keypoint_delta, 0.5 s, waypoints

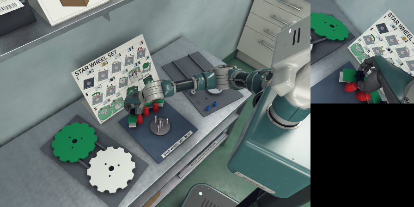R -99 952 658, 0 100 1, -88 -1 47, 23, tips 9 28 124, 26 67 125, 5 65 124, -10 43 56, -22 42 51. Base. Camera 1812, 0 80 59, 100 -1 0

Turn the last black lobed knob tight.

R498500499505499496498499502t500499500i500502500m500501500r500499500l500500500 B500500500
